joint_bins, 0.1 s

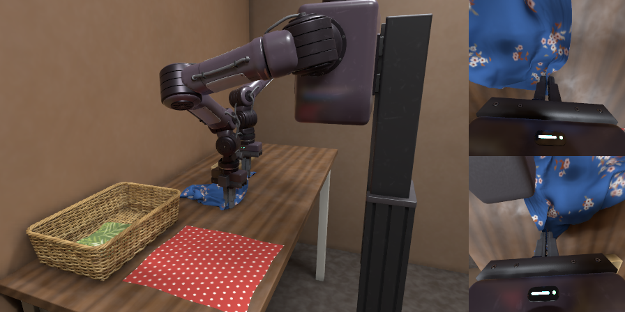R joints 86 45 -119 113 -62 -14 64, 373 -187 62, 0 0 -100, 100 1 0, 2. L joints 76 8 -115 91 -63 -15 77, 366 -10 13, 1 0 -100, -99 10 -1, 5. Torso joints 782. Base. Camera -73 930 489, 39 -88 -29, -92 -40 -3

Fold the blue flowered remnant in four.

128 128 128 128 128 128 128 7 128 128 128 128 128 128 128 6 128 128 128 128
